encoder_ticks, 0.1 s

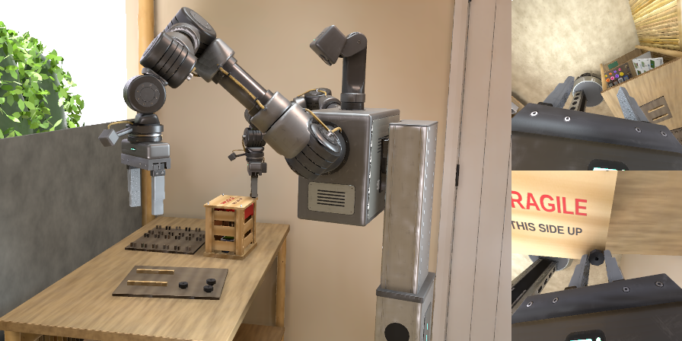R joints 111 51 -120 93 -76 13 102, 529 -435 207, 0 0 -100, 48 -88 0, 28. L joints 133 12 86 112 65 36 19, 279 610 383, -1 0 -100, 89 -46 -1, 80. Torso joints 777. Base. Camera -362 1524 618, 41 -90 -15, -91 -41 2
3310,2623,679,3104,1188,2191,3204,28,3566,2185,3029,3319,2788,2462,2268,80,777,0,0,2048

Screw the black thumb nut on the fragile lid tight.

3312,2622,674,3104,1191,2192,3148,43,3566,2185,3029,3319,2788,2462,2268,80,777,0,0,2048
